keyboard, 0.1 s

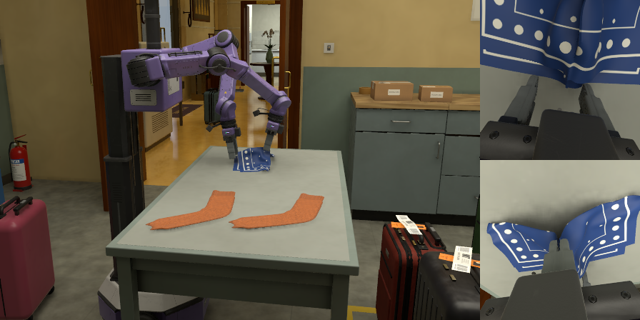R 116 468 1969, -25 97 4, -16 0 -99, 2. L -30 503 1993, 16 99 -3, -17 0 -99, 60. Base. Camera 682, 0 26 97, 100 0 0

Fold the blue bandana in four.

R> x2 L> r1 s1
